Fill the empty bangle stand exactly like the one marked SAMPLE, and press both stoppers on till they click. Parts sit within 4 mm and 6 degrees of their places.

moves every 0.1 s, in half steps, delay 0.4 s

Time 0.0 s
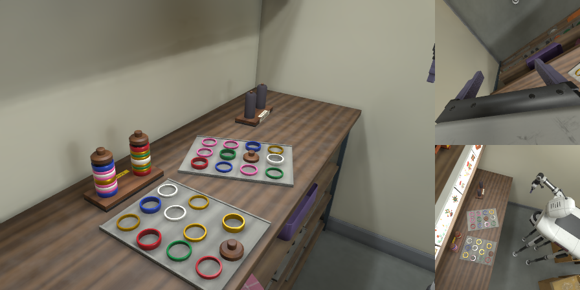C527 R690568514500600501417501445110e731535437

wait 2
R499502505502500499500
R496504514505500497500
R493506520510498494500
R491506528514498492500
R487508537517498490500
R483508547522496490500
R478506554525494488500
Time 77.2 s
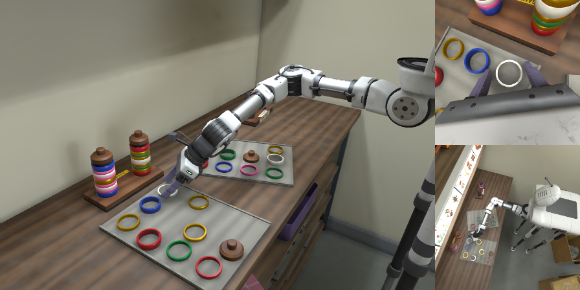C527 R464637446436577496494500600069e565572510

hold
hold
R500500500500500500486
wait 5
R501486502500500500496
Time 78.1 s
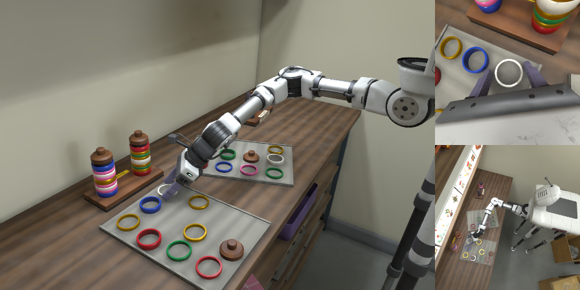C527 R464638446436577496494500600062e565573510

R501462502
R509442518
R526434546500502500500
R539442573500504500500e558454551
R547460589500504500500e570460555
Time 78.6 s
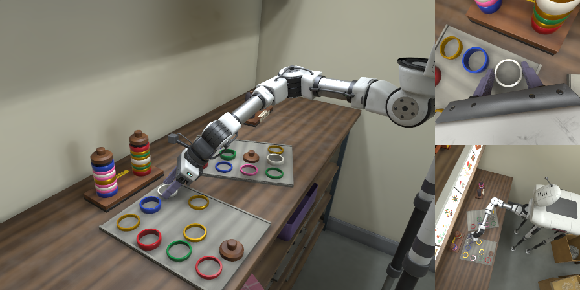C527 R464637446436577496494500600058e565573510

R552474596500504500500
R552478598500506500500
R550478598499506498500
R550480597499504498500
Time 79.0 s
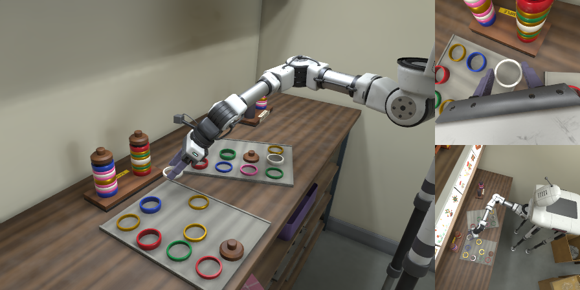C527 R470623458435576497496500600058e577562520

R552480596500504500500
R552478598500506500500e587474527
R552478598500506500500
R552480596500504500500
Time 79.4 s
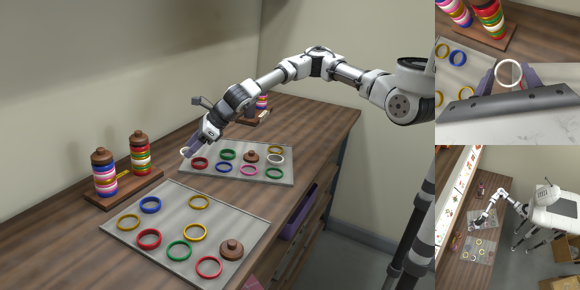C527 R480619476436576500499500600058e591559528

R552480598500506500500
R552480598500506500500
R552480598500504500500
R550480598500504500500
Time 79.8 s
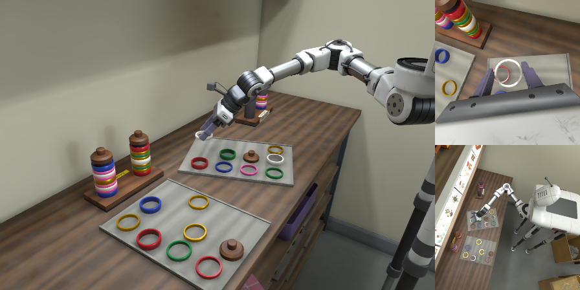C527 R492614500435576502503500600058e614554535

R550478598500506500500
R552478596500506500500
R552480598499506498500
R552480598
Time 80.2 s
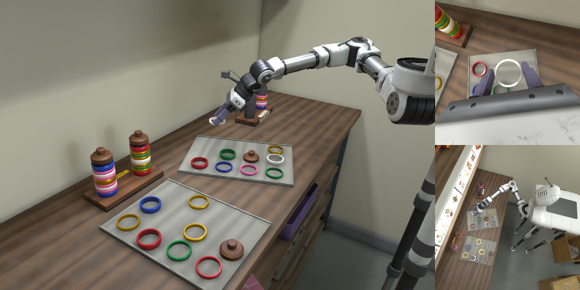C527 R504609521435576504507500600058e632553536

R552480596500504500500
R552480596500506500500
R550482598500506500500
R550484598500506500500
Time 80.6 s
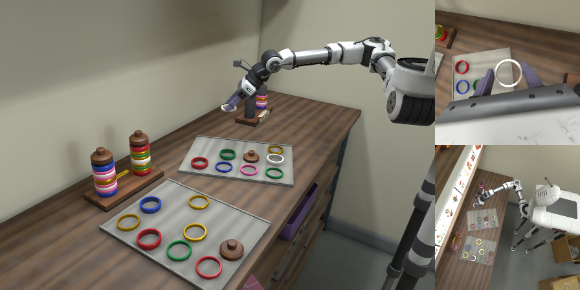C527 R515605542436577507511500599058e644554535

R552488598500506500500
R553490600502506499500
R553494600502506499500
R553498600500506500500
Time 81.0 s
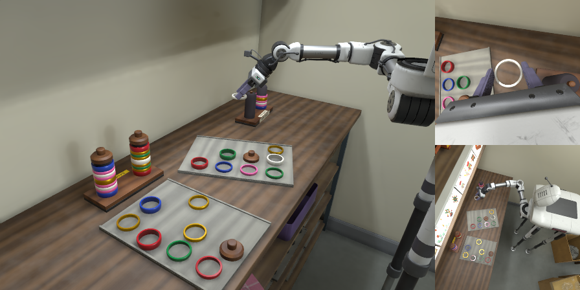C527 R526600563436577509514501599058e652557534

R553502600500506500500
R552504598
R552504596502504499500
R552504596502506499500
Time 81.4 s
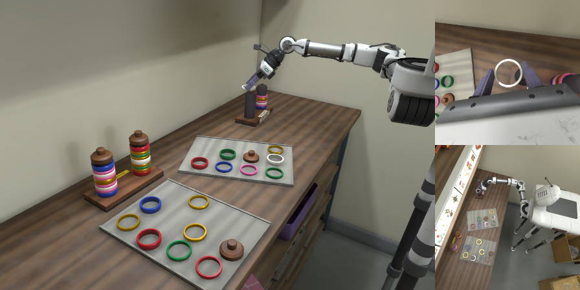C527 R536599582437577511518500598058e654559534

R544504582500506500500
R532504561
R517502534
R508500514502502499500
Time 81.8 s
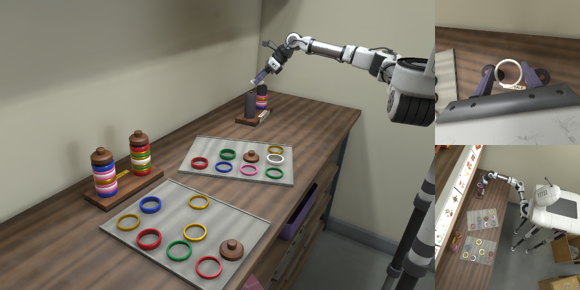C527 R548599603437577513521500598058e652563535

hold
hold
hold
hold
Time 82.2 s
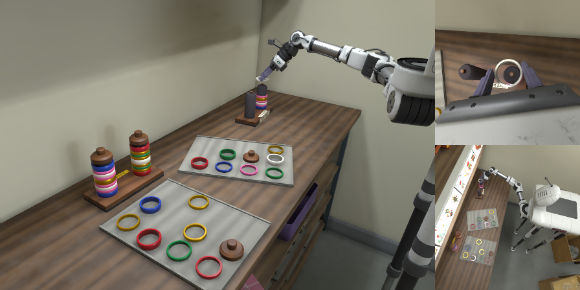C527 R555600616437577514523501597058e646565536

R501516502
R501534502
R500546500
R500550500
R500548500
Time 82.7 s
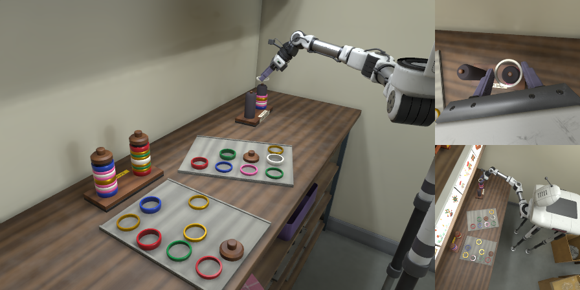C527 R555600617438577516524500597058e646565536

R500546500
R500538500
R500526500
R500512500
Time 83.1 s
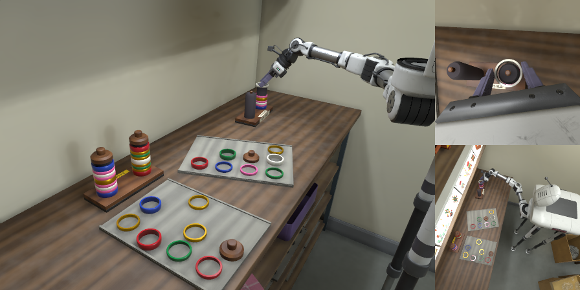C527 R555608617438577515524500597058e647569536

hold
hold
hold
R499500498500500500511
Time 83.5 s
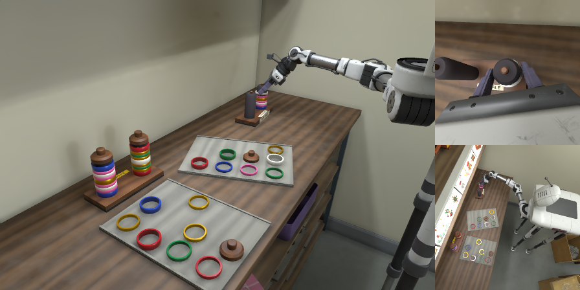C527 R555617617438577515524500597058e647574536

hold
R500500500
hold
hold
hold
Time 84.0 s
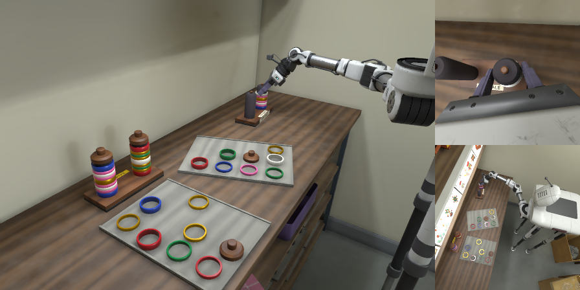C527 R555617617438577516524500597058e647574536

R500486500
R500464500
R500436496
R498416488500498500500
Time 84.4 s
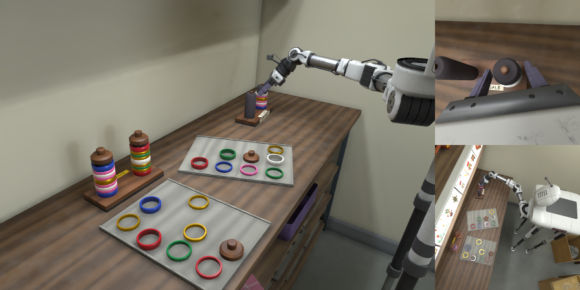C527 R555617617438577516524500597069e647574536

R493420464500494500500
R486444428500488500500
R481472405498484501500
R479490395498482501500
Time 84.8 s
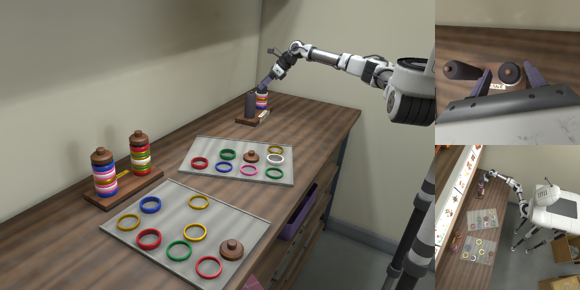C527 R555605616438577515524500597069e648568536

R478502391498480501500
R478506391500480500500
R478510391500480500500
R478514393498482501500
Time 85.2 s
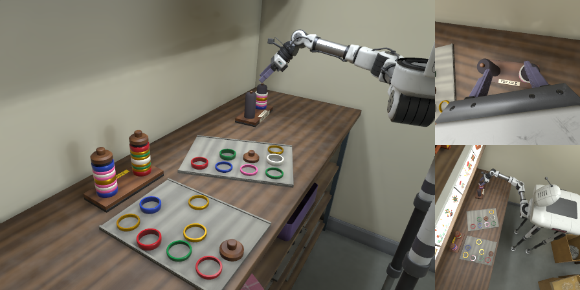C527 R551597598436577509513500599069e657564534

R478518393498482501500e521502492
R478522393498480501500
R479524395498480501500
R480528396498482501500
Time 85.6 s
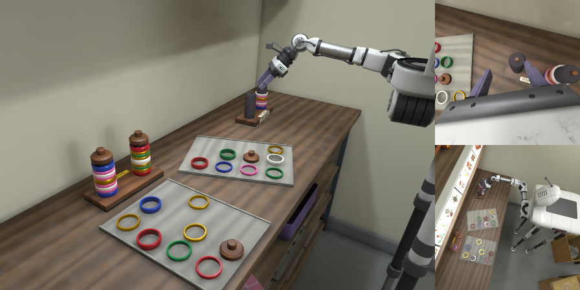C527 R547599574436577500500499600069e664564531

R480530396500482500500
R480530396500482500500
R480532396498482501500
R480530396498482501500
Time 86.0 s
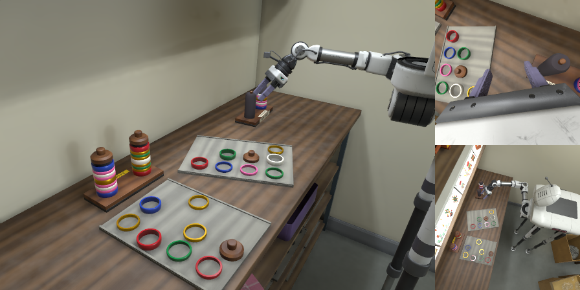C527 R542604552436577491486500599069e666566530

R482530398500482500500
R482530398500482500500
R480532398500482500500
R480530396500482500500
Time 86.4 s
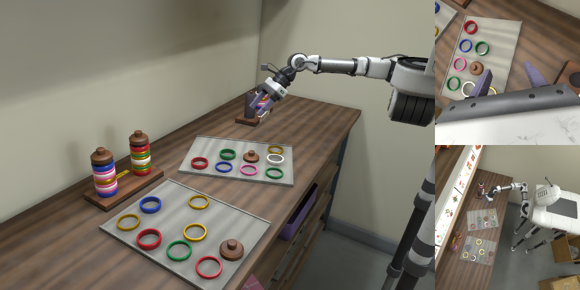C527 R538611529438576483473500596069e665568531

R482530398500482500500
R482530398500482500500
R481530400500482500500
R482528402498484501500
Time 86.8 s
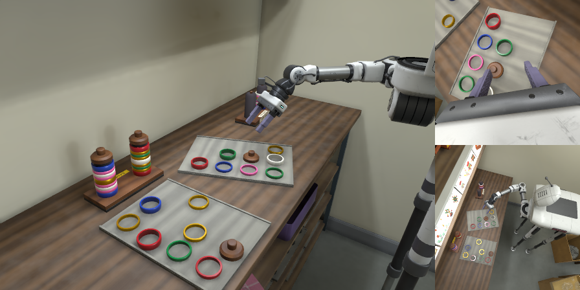C527 R534617507441577475461500592069e658569533

R486524418498486501500
R490518440500490500500
R493510466500494500500
R499504485
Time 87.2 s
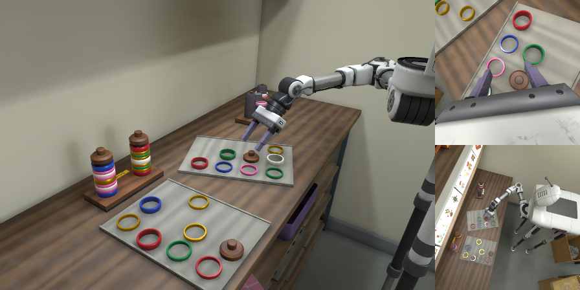C527 R530624486444576468449500586069e647571536

hold
hold
hold
R500518500
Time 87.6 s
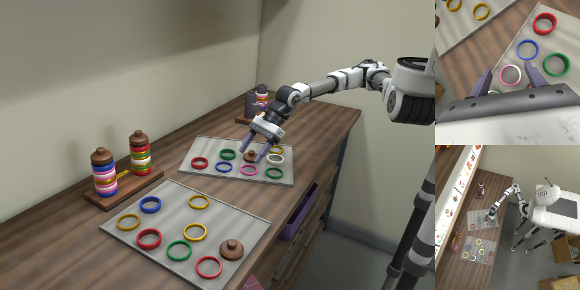C527 R528626477446576465445500583069e641573537

R500536500
R500546500
R501546502
R501538502
R500526500
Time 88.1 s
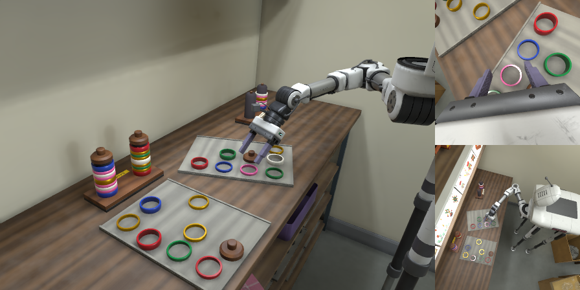C527 R528629477446576464445500583069e641575537

hold
R500504500
hold
hold
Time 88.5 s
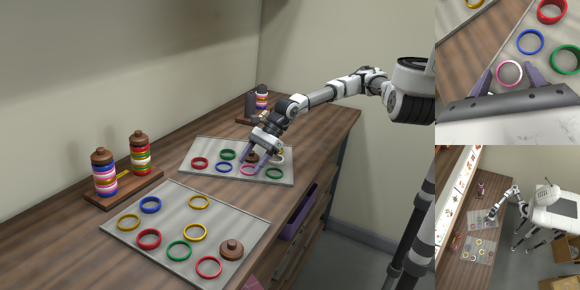C527 R528637477446576464445500583069e641579536

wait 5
R500502500500500500486
hold
hold
hold
hold
R500500500
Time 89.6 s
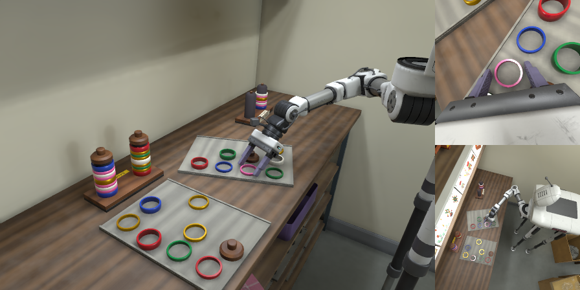C527 R528639477446576465445500583069e641580536

R500488500
R500464500499500498497
R502436506
R501412515500502500500
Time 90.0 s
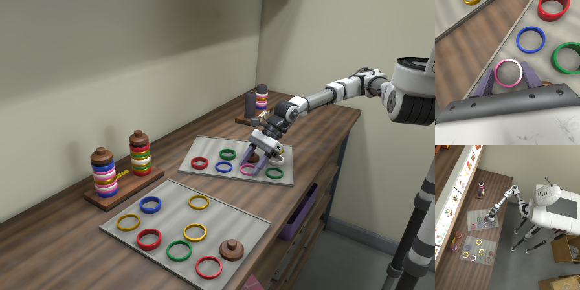C527 R528639477446576465445500583057e641580536

R505410536500506500500
R512426564500510500500
R516442586500514500500
R516452597500516500500
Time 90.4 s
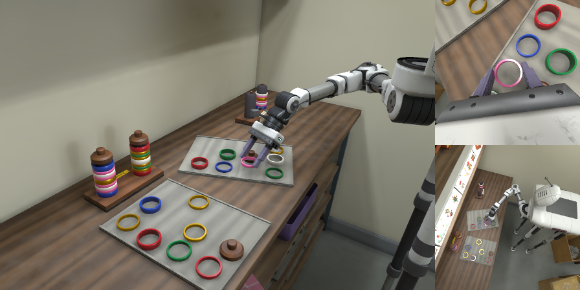C527 R529626479446576465446500584057e642572537

R516456599500516500500
R517458601500518500500
R519460600500518500500
R519460600500518500500
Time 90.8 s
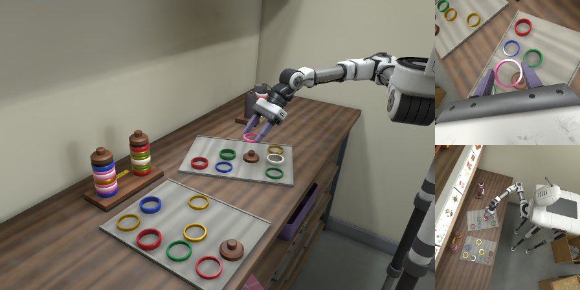C527 R532612495443577470454500589057e653565535

R519460600500518500500
R517460601500516500500
R518464602500516500500
R520470604500518500500
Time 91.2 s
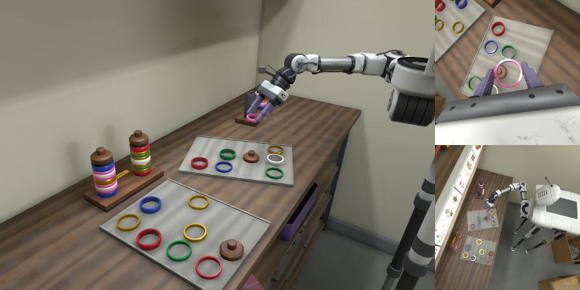C527 R536603517440577478466500594057e662563532

R521476605502520499500
R519482606502518499500
R519492606500518500500
R520500608500520500500
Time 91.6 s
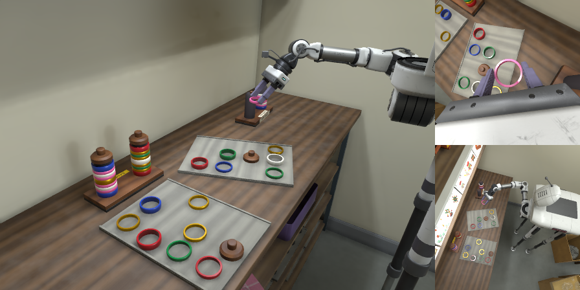C527 R540595539437576485478501597057e665561530

R522506607500520500500
R522512607502518499500
R522516607502518499500
R520516608502518499500
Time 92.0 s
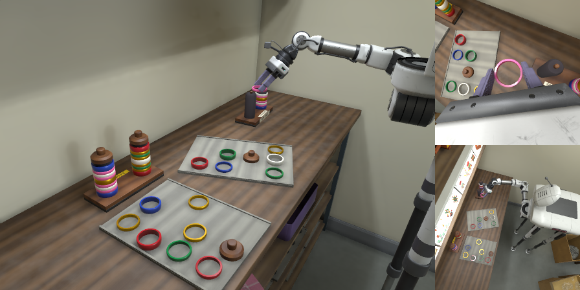C527 R543593559436576493490501599057e665561530

R520516608502520499500
R522516607500520500500
R521516605500520500500
R520514602502518499500
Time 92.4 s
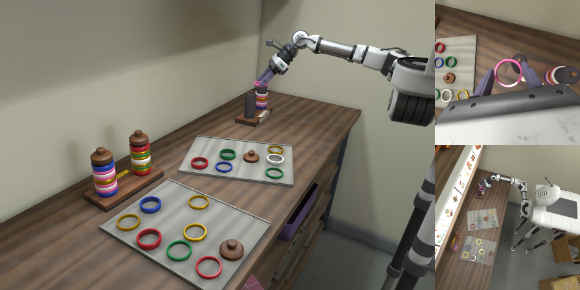C527 R548595582436577502503500600057e662563532

R516512588502516499500
R512508564503512501500
R506506538
R504502516502504499500
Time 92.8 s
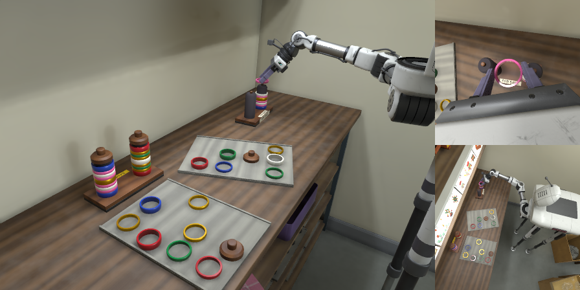C527 R553599608437577511518501598057e652565535

hold
hold
hold
R498520501
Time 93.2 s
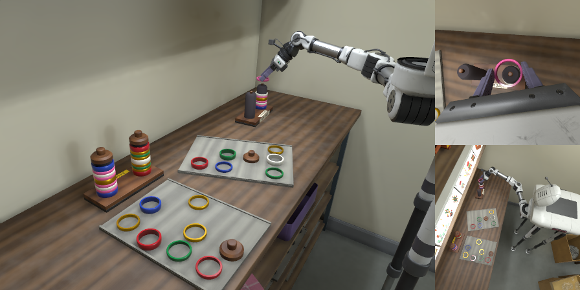C527 R555600617437576515523500597057e647565536

R500542500
R500556500
R500556500
R499548498
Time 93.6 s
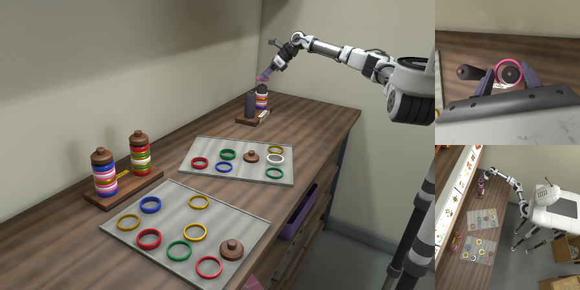C527 R555601617438577516524500597057e647566536

R499534498
R500516500
R500506500
R500500500
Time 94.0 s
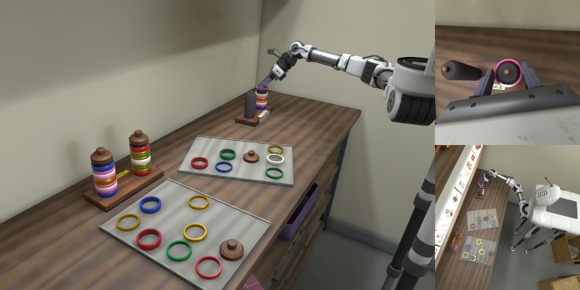C527 R555613617438577516524500597057e647572536

hold
R500498500500500500511
hold
R500500500
hold
